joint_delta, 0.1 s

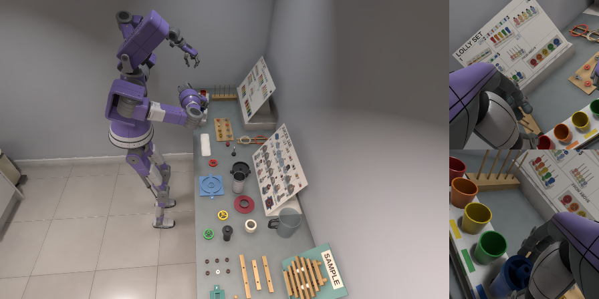R joints 74 -2 -95 100 -149 81 -103, 337 198 981, 0 0 -100, 88 48 0, 45, tips 15 16 124, 24 76 125, 6 76 125, -10 42 56. L joints 52 124 -46 130 107 -41 6, 292 390 1193, 0 0 -100, -98 17 0, 26, tips 15 -26 124, 23 -68 125, 6 -67 125, -10 -40 66. Torso joints 539. Base. Camera 320 -1226 2070, 9 69 -72, 99 -9 4

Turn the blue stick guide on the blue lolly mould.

R494506494502492488501485t501511498i499494499m500494498r500500500 L500500500500500500501499t499500500i500500500m500500500r500500500
